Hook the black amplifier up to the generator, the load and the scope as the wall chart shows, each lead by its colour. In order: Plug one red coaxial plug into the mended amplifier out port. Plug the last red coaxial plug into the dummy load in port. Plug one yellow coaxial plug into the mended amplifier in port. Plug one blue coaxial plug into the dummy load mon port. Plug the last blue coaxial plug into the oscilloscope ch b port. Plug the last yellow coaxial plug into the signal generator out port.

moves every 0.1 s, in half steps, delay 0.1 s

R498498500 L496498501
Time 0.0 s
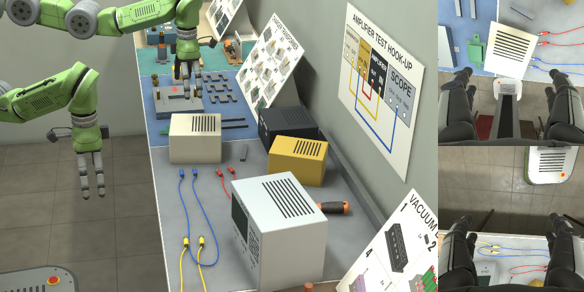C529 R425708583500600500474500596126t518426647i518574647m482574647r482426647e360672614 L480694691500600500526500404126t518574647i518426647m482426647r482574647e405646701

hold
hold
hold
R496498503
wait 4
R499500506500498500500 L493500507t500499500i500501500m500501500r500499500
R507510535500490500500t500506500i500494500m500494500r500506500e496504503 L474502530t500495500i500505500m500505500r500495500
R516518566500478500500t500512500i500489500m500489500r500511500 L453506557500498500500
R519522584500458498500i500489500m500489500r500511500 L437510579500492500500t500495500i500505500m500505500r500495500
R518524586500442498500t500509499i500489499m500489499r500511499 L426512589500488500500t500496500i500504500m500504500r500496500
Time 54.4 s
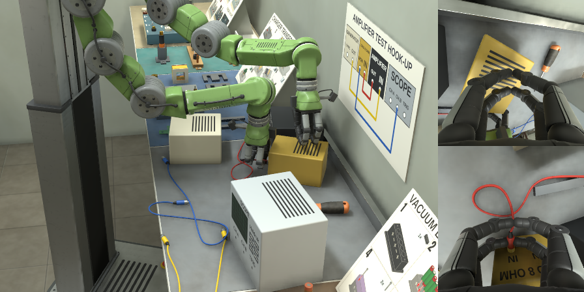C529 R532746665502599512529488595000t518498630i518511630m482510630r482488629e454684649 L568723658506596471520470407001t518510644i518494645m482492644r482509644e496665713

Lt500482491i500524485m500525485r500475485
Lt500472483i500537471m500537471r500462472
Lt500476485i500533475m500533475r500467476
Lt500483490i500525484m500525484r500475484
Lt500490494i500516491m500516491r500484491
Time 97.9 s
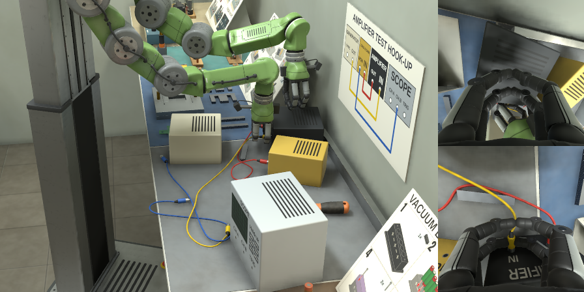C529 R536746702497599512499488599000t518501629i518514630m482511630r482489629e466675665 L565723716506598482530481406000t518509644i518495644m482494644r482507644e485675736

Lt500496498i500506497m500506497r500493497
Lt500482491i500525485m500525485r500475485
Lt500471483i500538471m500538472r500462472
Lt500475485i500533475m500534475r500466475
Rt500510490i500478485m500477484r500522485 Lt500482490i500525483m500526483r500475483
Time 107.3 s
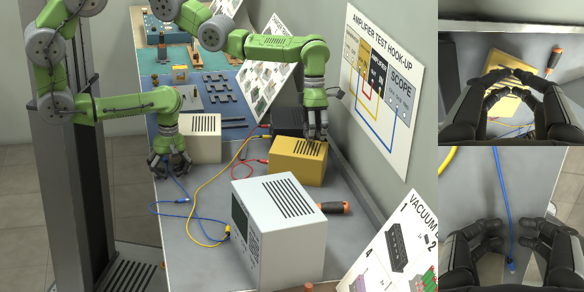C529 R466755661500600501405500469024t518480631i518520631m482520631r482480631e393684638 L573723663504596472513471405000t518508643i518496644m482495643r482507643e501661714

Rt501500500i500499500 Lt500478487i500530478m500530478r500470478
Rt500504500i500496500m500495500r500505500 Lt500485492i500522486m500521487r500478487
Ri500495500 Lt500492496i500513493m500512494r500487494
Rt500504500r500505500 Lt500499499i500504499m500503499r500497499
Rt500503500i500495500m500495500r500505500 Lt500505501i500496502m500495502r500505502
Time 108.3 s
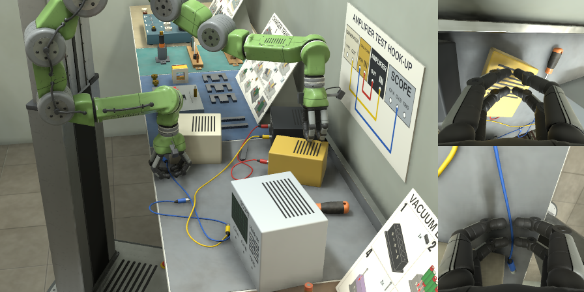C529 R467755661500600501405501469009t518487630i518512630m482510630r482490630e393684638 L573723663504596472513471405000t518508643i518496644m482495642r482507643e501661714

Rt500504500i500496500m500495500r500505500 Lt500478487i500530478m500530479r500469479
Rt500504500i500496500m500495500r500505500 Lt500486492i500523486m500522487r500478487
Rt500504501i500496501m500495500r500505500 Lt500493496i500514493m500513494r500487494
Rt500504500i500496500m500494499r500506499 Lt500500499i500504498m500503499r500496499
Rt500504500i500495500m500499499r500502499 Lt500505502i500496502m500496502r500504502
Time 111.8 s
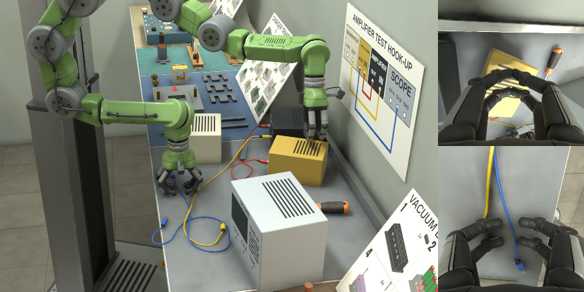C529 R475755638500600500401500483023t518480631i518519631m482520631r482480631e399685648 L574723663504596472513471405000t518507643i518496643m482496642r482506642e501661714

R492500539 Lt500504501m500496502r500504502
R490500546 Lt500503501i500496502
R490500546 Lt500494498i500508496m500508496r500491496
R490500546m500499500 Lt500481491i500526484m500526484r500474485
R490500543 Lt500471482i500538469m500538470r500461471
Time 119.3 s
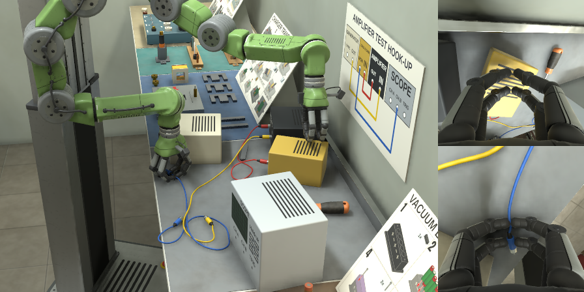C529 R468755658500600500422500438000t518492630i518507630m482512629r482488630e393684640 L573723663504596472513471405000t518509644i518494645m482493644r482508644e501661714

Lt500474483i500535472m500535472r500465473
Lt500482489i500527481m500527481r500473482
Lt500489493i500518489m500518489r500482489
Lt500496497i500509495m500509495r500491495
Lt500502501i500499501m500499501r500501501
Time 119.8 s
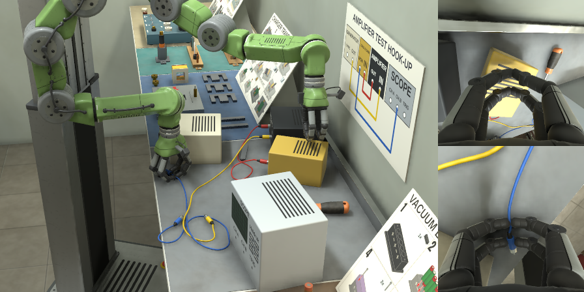C529 R468755658500600500422500438000t518492630i518507630m482512629r482487630e393684640 L573723663504596472513471405000t518507643i518497643m482496643r482506643e501661714

Lt500504502i500495502m500496502r500504502
hold
Lt500502500
Lt500489494i500516491m500516491r500484491
Lt500476486i500532478m500532478r500468478
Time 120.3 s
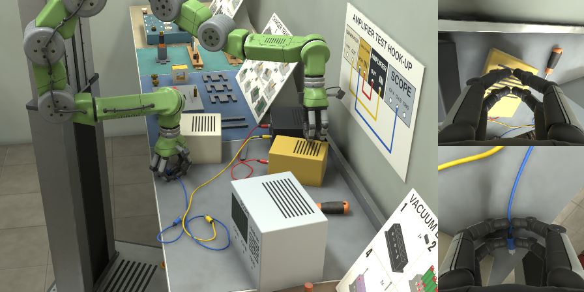C529 R468755658500600500422500438000t518492630i518507630m482511629r482487630e393684640 L573723663504596472513471405002t518511644i518492645m482492645r482509645e501661714

Lt500472482i500537470m500537470r500463471
Lt500480488i500528480m500529480r500471480
Lt500487493i500520488m500520488r500480488
Lt500494497i500511494m500511494r500489495
Lt500501500i500502500m500501499r500499500
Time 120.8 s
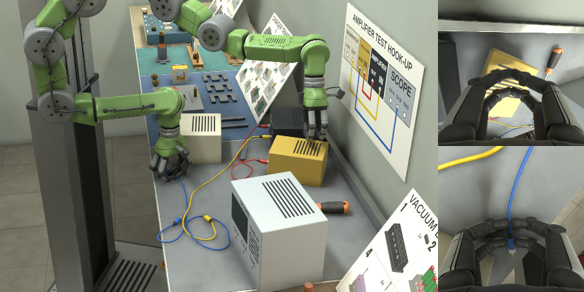C529 R468755658500600500422500438000t518492630i518507630m482511629r482487630e393684640 L573723663504596472513471405000t518506642i518496643m482496642r482505642e501661714

Lt500506501i500496502m500495502r500505502
Lt500505501i500496502
Lt500503501
Lt500489495i500515492m500516492r500485492
Lt500476487i500531478m500532478r500468479
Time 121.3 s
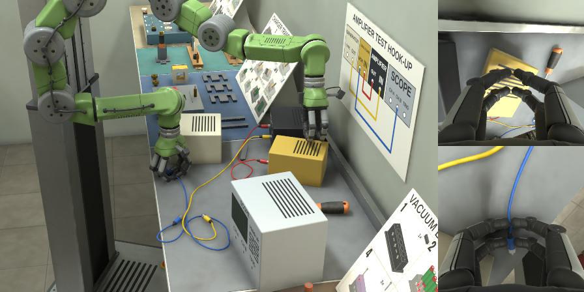C529 R468755658500600500422500438000t518492630i518507630m482511629r482487630e393684640 L573723663504596472513471405003t518512644i518493645m482491644r482510644e501661714

Lt500471483i500537470m500537471r500463472
Lt500479488i500528480m500528480r500472481
Lt500487493i500520488m500520488r500481489
Lt500494497i500512494m500511495r500490495
Lt500501500i500502500m500501500r500499500
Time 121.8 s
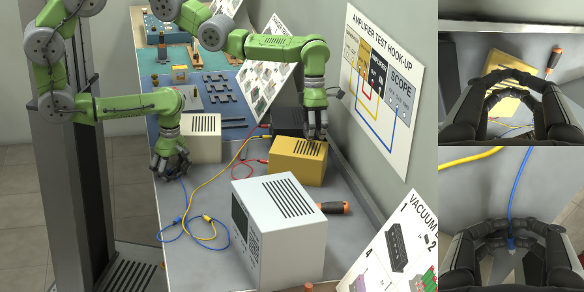C529 R468755658500600500422500438000t518492630i518507630m482511629r482487630e393684640 L573723663504596472513471405000t518506642i518496643m482495642r482505642e501661714

Lt500505502i500496503m500495503r500505503
Li500496502
Lm500497501
Lt500489495i500515491m500516491r500484492
Lt500476487i500532478m500532478r500468479
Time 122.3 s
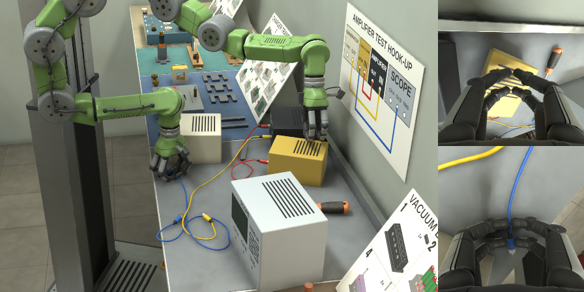C529 R468755658500600500422500438000t518492630i518507630m482511629r482487630e393684640 L573723663504596472513471405002t518511644i518493645m482491645r482510645e501661714

Lt500472482i500537470m500537471r500463471
Lt500480488i500528480m500528481r500472480
Lt500487492i500520487m500519488r500480488
Lt500494496i500511494m500510495r500489494
Lt500501500i500501500m500501500r500499500
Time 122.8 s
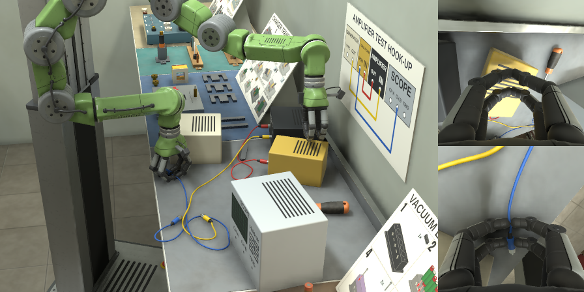C529 R468755658500600500422500438000t518492630i518507630m482511629r482487630e393684640 L573723663504596472513471405000t518506643i518496643m482496642r482506642e501661714

Lt500505501i500495502m500495502r500505502
R500492500t500509495i500486492m500489494r500513493 Li500495502m500495502
R506470495500502500500t500515490i500477483m500480487r500522485 Lt500503501
R525450486500518500500t500518486i500473477m500476482r500526480 Lt500490496i500513493m500514493r500486493
R551444474500544500500t500518486i500473478r500526480 Lt500477488i500530480m500531481r500469481
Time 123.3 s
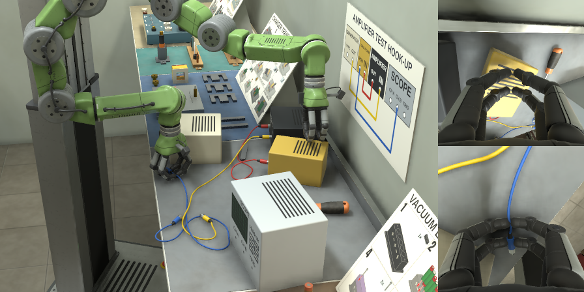C529 R469751657500600500420500440000t518494629i518505629m482511628r482488629e395683641 L574723663504596472513471405003t518512644i518492645m482491644r482510644e501661714

R569452466500564500500i500475480r500526481 Lt500471482i500538470m500538471r500462471
R570464465498572501500t501517488i500475481m500476483 Lt500479488i500529480m500530480r500470480
R567472468498574501500 Lt500486492i500521487m500521487r500479487
R561478470500572500500 Lt500493496i500513494m500512494r500487494
R558482475499572498500t500517487i500475480m500475483 Lt500500499i500503499m500503499r500497499
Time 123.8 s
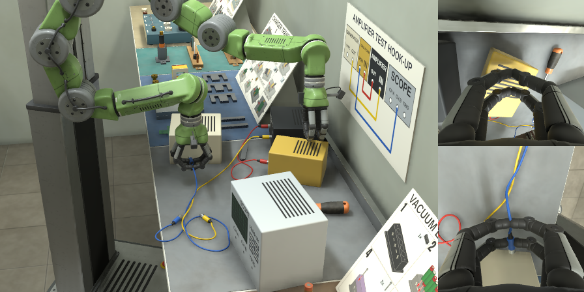C529 R487740648500600500400500498000t519494629i518504629m482511628r482489629e412685646 L574723663504596472513471405000t518506642i518496643m482496642r482506642e501661714

R555484481497574500500 Lt500505502i500496503m500495503r500504503
R556484488499574498500 Lm500496502r500504502
R557484498499572498500 Lt500503501
R557486511500572500500 Lt500490495i500513492m500514492r500486492
R554488525500574500500 Lt500477488i500530479m500530480r500469480
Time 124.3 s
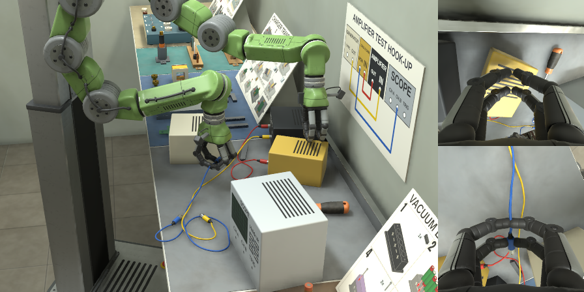C529 R503736645500600500422500562000t519494629i518504629m482510628r482489629e429686646 L574723663504596472513471405002t518511644i518493646m482492644r482509645e501661714

R546490537500574500500 Lt500471482i500538469m500537471r500463471
R538492546499574498500 Lt500479488i500530479m500529480r500471480
R532494557500574497500 Lt500486492i500522486m500521487r500479487
R527496564502574499500 Lt500493496i500513493m500512494r500488494
R525500571502572499500 Lt500500499i500503499m500502499r500498499
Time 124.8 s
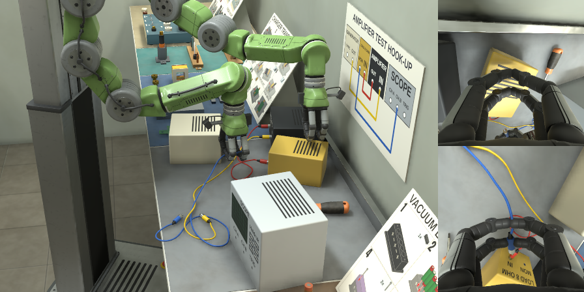C529 R515735657500600499481501598000t519494629i518504629m482510628r482489629e440686649 L574723663504596472513471405000t518506643i518496643m482496642r482506642e501661714

R528504577502572499500 Lt500505501i500496502m500495502r500505502
R532512579504568499500 Li500496502m500495502
R538526576510556496500
R537540561512538495500 Lt500490496i500513493m500513493r500486493
R531546532509518495500 Lt500478488i500530479m500531480r500469480
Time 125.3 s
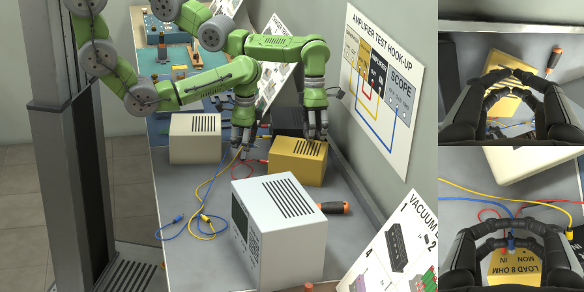C529 R524739677501600503539496592000t519494629i518504629m482510628r482489629e450685655 L574723663504596472513471405002t518511644i518493645m482491644r482510644e501661714

R519538510 Lt500472483i500538470m500538471r500462471
R507518502 Lt500479488i500530479m500530480r500470480
Lt500486493i500522487m500521488r500479488
Lt500493496i500513493m500512494r500488494
Lt500500499i500503499m500503500r500497500
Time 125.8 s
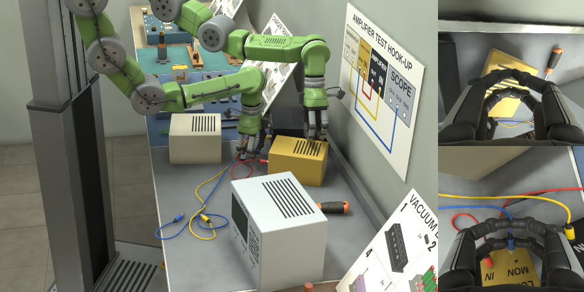C529 R528746680503600506543493590000t519494629i518504629m482510628r482489629e451685655 L574723663504596472513471405000t518506643i518496643m482496642r482506642e501661714

Lt500505501i500496502m500496502r500504502
Lm500496502r500504502
Lt500503501
Lt500492497i500512494m500512494r500488494
Lt500479489i500529481m500529481r500471481
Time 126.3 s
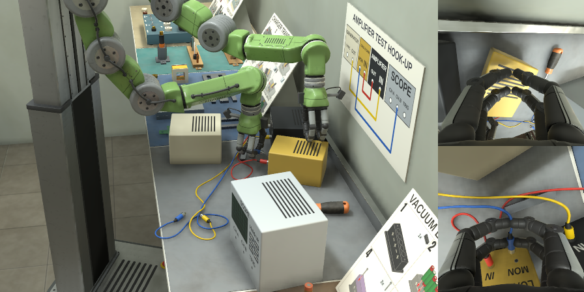C529 R528746680503600506543493590000t519494629i518504629m482510628r482489629e451685655 L574723663504596472513471405002t518511644i518493645m482492644r482510645e501661714

Lt500471483i500538470m500537471r500462471
Lt500475484i500533473m500533474r500466474
Lt500482489i500526482m500525483r500474483
Lt500489493i500518489m500516490r500483490
Lt500496498i500509496m500507496r500492496
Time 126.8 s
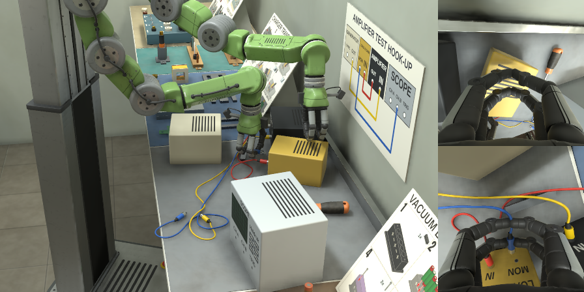C529 R528746680503600506543493590000t519494629i518504629m482510628r482489629e451685655 L574723663504596472513471405000t518506642i518496643m482496642r482506642e501661714

Lt500503501i500499501m500498501r500502501
Lt500505501i500496502m500495502r500505502
Lt500504501i500496502m500496502
Lt500501500i500499500m500499500r500501500
Lt500486494i500518489m500519490r500481490
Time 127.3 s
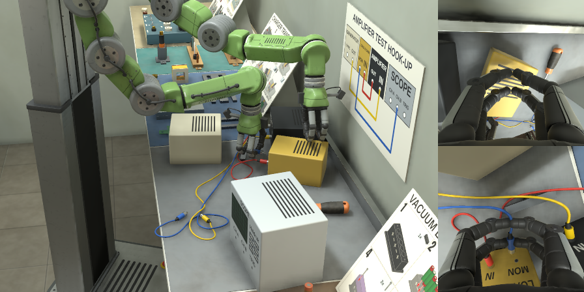C529 R528746680503600506543493590000t519494629i518504629m482510628r482489629e451685655 L574723663504596472513471405002t518511644i518493645m482491644r482510644e501661714

R507500496501494502500 Lt500474485i500534475m500534476r500466476
R520504493501482502500 Lt500473483i500535472m500536473r500464473
R523504493500480503500 Lt500481488i500527481m500527481r500473481
R517502495 Lt500488493i500519489m500518489r500481489
R513498497500498500500 L498506501t500495497i500510495m500509495r500490495
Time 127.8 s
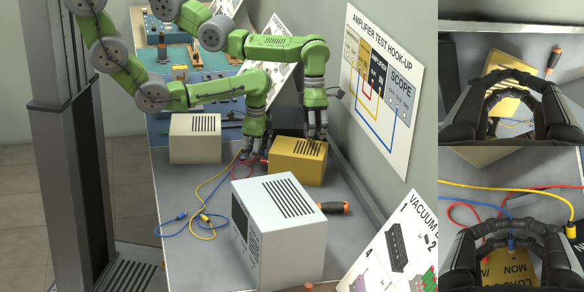C529 R532747678501600507533493594000t519494629i518504629m482510628r482489629e457683655 L574723663504596472513471405000t518506642i518496643m482496642r482506642e501661714

R513498497 L496518501t500502501i500500501m500500501r500500501
R513498497 L496528501t500505502i500495503m500495503r500505503
R519494494e513492499 L497532500t500505501e506510498
R523492493e524484500 L498524501e503514500
R526492490e524482500 L497518500t500488494i500515492m500516492r500483491e498510501
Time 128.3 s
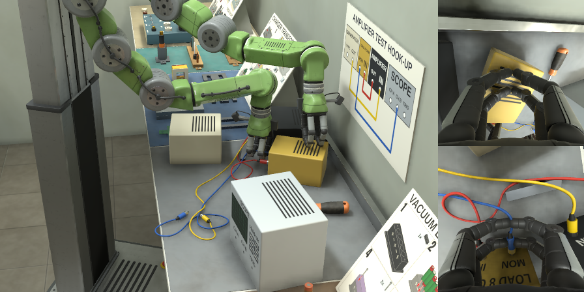C529 R535746678501600507533493594000t519494629i518504629m482510628r482488629e460681656 L573728663504596471513471405000t518512644i518495644m482494643r482510644e501663714

R526492490e521486500 L497516500t500475486i500529479m500530480r500466477e498504501
R525494492e516492500 Lt500472482i500533472m500534473r500462470e497504500
R516498494m500475482e510494499 Lt500480488i500525482m500525483r500470480
Re507496499 Lt500487493i500517490m500516491r500479488
R505498496 L493494501t500494497i500508496m500506497r500488494
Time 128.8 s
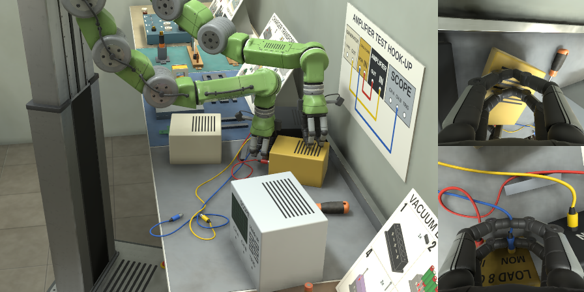C529 R537746677501600507533493594000t519494629i518504629m482510629r482489629e462680656 L574729663505596471513471405000t518507642i518498641m482498640r482508643e501663714

R494500500 L496466501t500501501i500498502m500497502r500497500
R490500501 L500456500t500505502i500493504m500493504r500503502
R490500501 Lt500504501i500494503m500494503
R490500501 L494492500i500496502
Lt500487494i500517490m500517490r500482490
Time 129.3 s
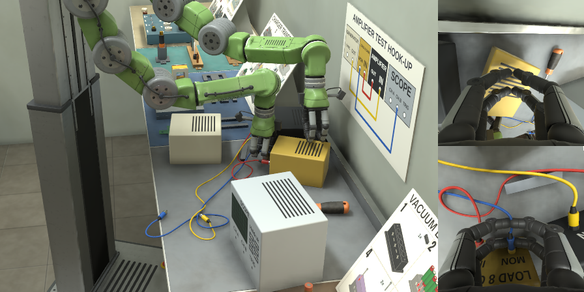C529 R537746677501600507533493594000t519494629i518504629m482510629r482489629e460681656 L574723663504596472513471405004t518512644i518492645m482492644r482510645e501663714

Lt500475486i500534476m500533477r500466477
Lt500471483i500538470m500537471r500463471
Lt500478486i500531477m500531477r500469477
L494498500t500485491i500523485m500523485r500477485
Lt500492495i500515492m500514492r500486492
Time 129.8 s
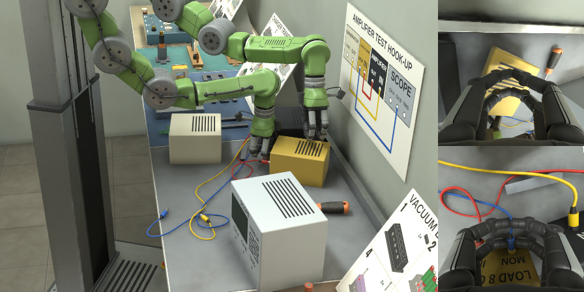C529 R537746677501600507533493594000t519494629i518504629m482510629r482489629e460680656 L574723663504596471513471405000t518506642i518497642m482496642r482505642e501663714

Lt500499499i500505498m500505498r500495498
Lt500505502i500495503m500495503r500505503
Lt500505502
hold
Lt500494498i500508496m500508496r500491496
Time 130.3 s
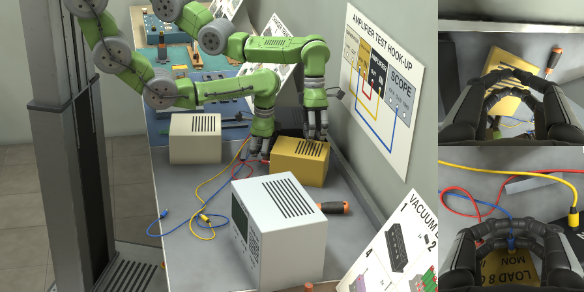C529 R537746677501600507533493594000t519494629i518504629m482510629r482489629e460680656 L573723663504596471513471405002t518511644i518493645m482492644r482509645e500663714

Lt500480490i500526483m500526484r500473484
Lt500470482i500539469m500539470r500461470
Lt500477485i500531476m500532476r500468476
Lt500484491i500523485m500524485r500476485
Lt500491495i500515492m500515492r500485492
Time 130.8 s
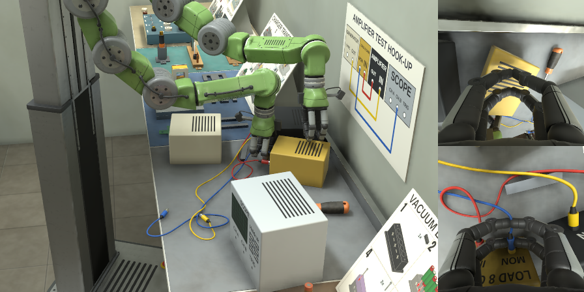C529 R537746677501600507533493594000t519494629i518504629m482510629r482489629e460680656 L573723663504596471513471405000t518507643i518496643m482496642r482506643e500663714

Lt500498499i500506498m500505498r500494498
Lt500505502i500496503m500495502r500504502
R493500501 Li500495502
R493498501
Lt500494497i500508496m500509496r500492496
Lt500481490i500526484m500526485r500474484
Lt500471482i500539470m500538471r500462471
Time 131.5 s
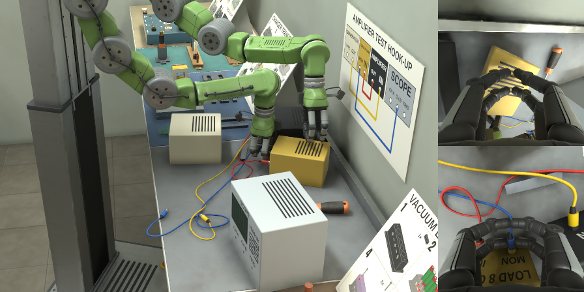C529 R537746677501600507533493594000t519494629i518504629m482510629r482489629e460680656 L573723663504596471513471405000t518508643i518495644m482494643r482507643e500663714

L496496501t500477486i500532476m500532477r500467476
Lt500484491i500524485m500524485r500476485
Lt500491495i500515492m500515492r500485492
Lt500498498i500506497m500505497r500494497
Lt500505501i500496502m500496502r500504502
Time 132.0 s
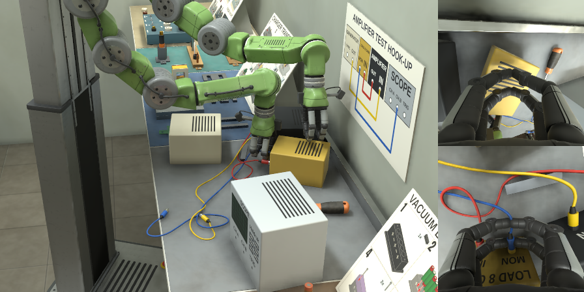C529 R537746677501600507533493594000t519494629i518504629m482510629r482489629e460680656 L573723663504596471513471405000t518507643i518496643m482495643r482506643e500663714

Lm500495502
Lt500503501i500496502
Lt500495499i500506497m500507497r500493497
Lt500482491i500524485m500525485r500475485
Lt500472483i500537471m500538472r500462472
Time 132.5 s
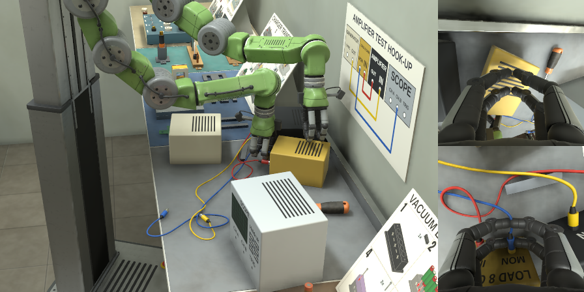C529 R537746677501600507533493594000t519494629i518504629m482510629r482489629e460680656 L573723663504596471513471405000t518508643i518496643m482495643r482506643e500663714

Lt500476485i500533475m500533475r500467475
Lt500483490i500525484m500525484r500475484
Lt500490495i500516491m500516491r500484491
Lt500497498i500507497m500507497r500493497
Lt500504502i500497502m500497502r500503502
Lt500505501i500496502m500495502r500504502
hold
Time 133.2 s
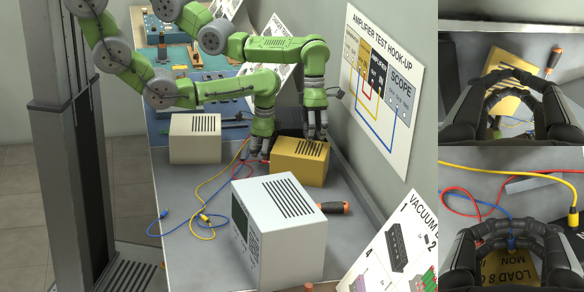C529 R537746677501600507533493594000t519494629i518504629m482510629r482489629e460680656 L573723663504596471513471405000t518510644i518494644m482493644r482508644e500663714

Lt500498499i500503499m500503499r500497498
Lt500484493i500521488m500522488r500478488
Lt500473484i500536473m500536474r500464474
Lt500474483i500535472m500536472r500464473
Lt500481489i500527481m500527481r500473482
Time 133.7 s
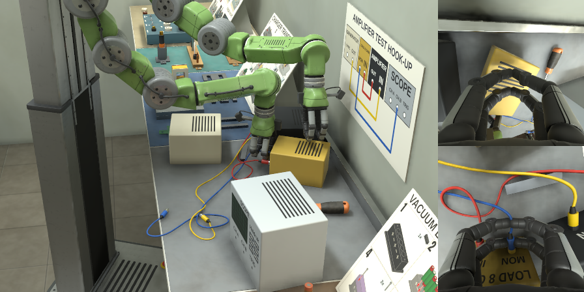C529 R537746677501600507533493594000t519494629i518504629m482510629r482489629e460680656 L573723663504596471513471405000t518506642i518496643m482495643r482505643e500663714

Lt500488493i500519488m500519488r500481489
Lt500495497i500510495m500510495r500490495
Lt500502500i500500501m500500501r500500501
Lt500505502i500496502m500496502r500504502
Li500496502r500504501
hold
Lt500489494i500515491m500516491r500485491
Lt500476486i500532478m500532478r500468479
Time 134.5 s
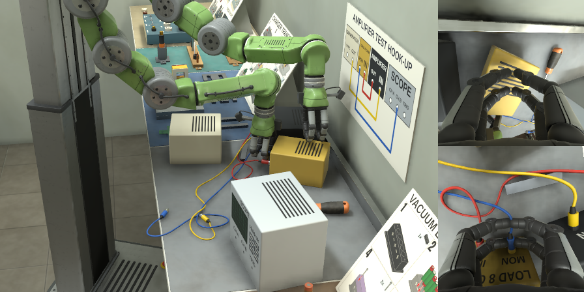C529 R537746677501600507533493594000t519494629i518504629m482510629r482489629e460680656 L573723663504596471513471405002t518511644i518493645m482492645r482509644e500663714

Lt500472482i500537470m500537471r500463472
Lt500480488i500528480m500528480r500472481
Lt500487493i500520488m500520488r500480489
Lt500494497i500511494m500511494r500490495
Lt500501500i500501500m500502499r500499500
Lt500505502i500495503m500496502r500505503
Lr500505502
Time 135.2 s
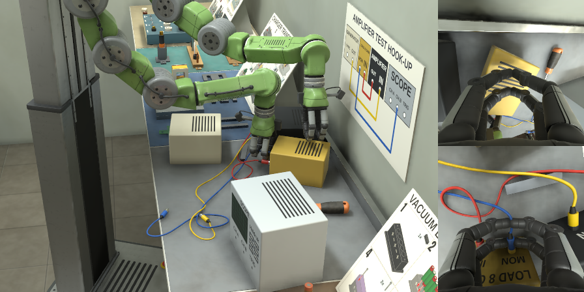C529 R537746677501600507533493594000t519494629i518504629m482510629r482489629e460680656 L573723663504596471513471405000t518508643i518496643m482494643r482506643e500663714

Lt500503501
Lt500490495i500514492m500514493r500486493
Lt500477487i500531478m500530480r500469480
Lt500471482i500538469m500537471r500462471
Lt500477486i500531476m500531476r500469477
